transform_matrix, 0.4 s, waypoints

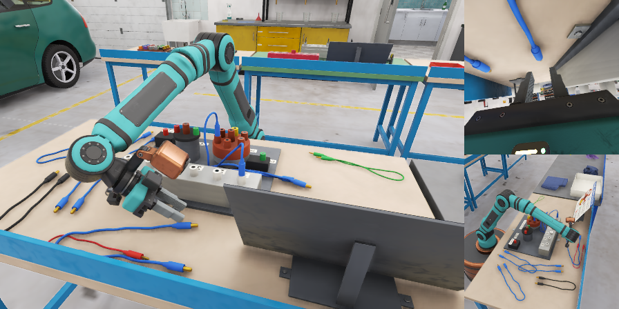R 869 61 44, -27 71 -64, -93 -36 0, 30. Base. Camera 1295 345 485, -81 -29 -50, -34 94 0
matrix: 0.229 -0.934 -0.274 0.869 -0.603 -0.358 0.713 0.061 -0.764 0.002 -0.645 0.044; gripper: 0.030
base: 0.000 0.000 0.000

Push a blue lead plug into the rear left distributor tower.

matrix: 0.231 -0.934 -0.272 0.869 -0.597 -0.357 0.719 0.061 -0.768 -0.003 -0.640 0.006
